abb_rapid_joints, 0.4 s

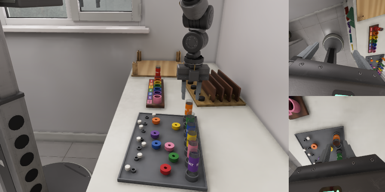R joints 46 87 -94 88 -41 -1 63, 258 -664 119, 0 0 -100, 47 -88 0, 41. L joints 133 -8 -133 106 -33 29 -158, 457 10 418, 0 0 -100, 0 -100 0, 110. Torso joints 909. Camera -478 -911 473, 77 47 -42, 52 -85 0
T_ROB_R: MoveAbsJ [45.9,87.4,-94.3,88.5,-41.5,-0.8,62.9], vmax, fine, tool0;
T_ROB_R: g_MoveTo 40.7;
T_ROB_L: MoveAbsJ [132.7,-7.8,-133.4,106.4,-32.6,28.9,-157.6], vmax, fine, tool0;
T_ROB_L: g_MoveTo 110.0;
Set_torso [908.6];

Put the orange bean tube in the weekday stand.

T_ROB_R: MoveAbsJ [45.3,86.8,-94.7,87.8,-40.5,-0.8,63.0], vmax, fine, tool0;
T_ROB_L: MoveAbsJ [132.6,-7.8,-133.4,106.3,-32.6,28.9,-157.6], vmax, fine, tool0;
